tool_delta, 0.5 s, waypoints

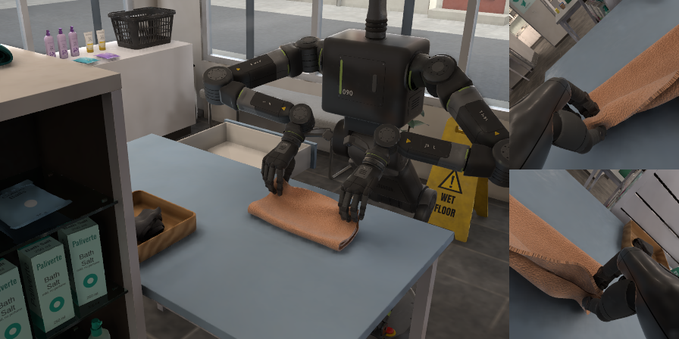R 73 702 1409, -10 99 -13, -59 -16 -80, 6, tips 15 33 125, 21 53 126, 4 55 125, -13 49 122, -28 49 109. L 248 702 1265, -11 99 -12, 67 16 73, 12, tips 17 -34 124, 21 -60 126, 4 -63 125, -12 -56 122, -28 -57 109. Base. Camera 1557, 0 41 91, 100 0 0

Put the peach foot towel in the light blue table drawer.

R475580432499500500494t502522493i498486495m500496498r500498499l500500500 L524426431501500501488t500485495i500513496m500504498r500500500l500500500 B500500500
